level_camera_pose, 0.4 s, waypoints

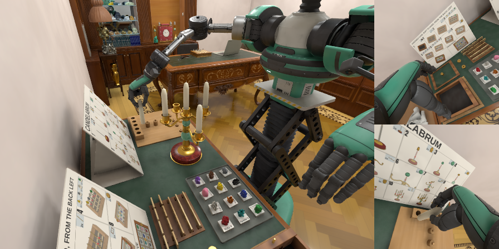R -213 380 777, 0 100 1, -100 0 -7, 14, tips 14 32 124, 24 60 125, 6 61 125, -10 40 59, -21 40 54. L 263 264 242, 0 100 -1, 91 0 40, 96, tips 15 12 123, 21 -106 124, 4 -106 125, -13 -107 122, -28 -104 102. Base. Camera 579, 0 53 85, 100 0 0
R447595444500600501400500493014t500500500i500500500m500500500r500500500l500500500 L566566311500600499591500540096t500500500i500500500m500500500r500500500l500500500 B500500500

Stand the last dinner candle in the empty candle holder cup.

R465578443501600501400501493000t501512497i499493498m500495498r500501498l500501498
